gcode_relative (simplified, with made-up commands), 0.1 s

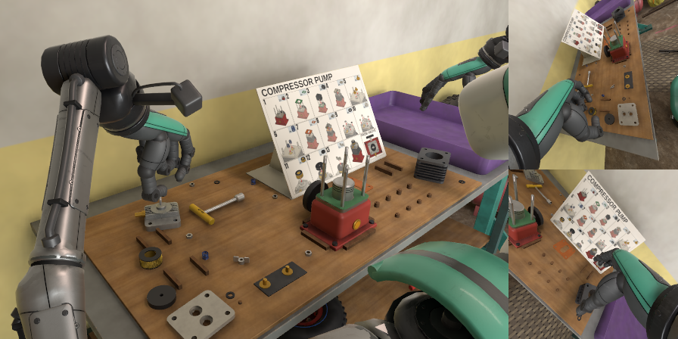R 535 -395 245, 0 0 -100, 90 44 0, 96, tips 15 -12 123, 21 106 124, 4 106 125, -13 107 122, -28 104 102. L 417 348 284, 0 0 -100, -65 76 0, 18, tips 17 -24 106, 17 -70 107, 7 -43 74, -10 -41 66, -22 -39 60. Base. Camera -82 492 578, 78 -43 -46, -48 -87 1

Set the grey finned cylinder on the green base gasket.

T1 G91 G1 X11.9 Y-12.1 Z-15.6 A0.1 B0.2 C1.1 S96.0
T2 G91 G1 X0.0 Y0.0 Z0.0 A0.0 B0.0 C0.0 S18.8
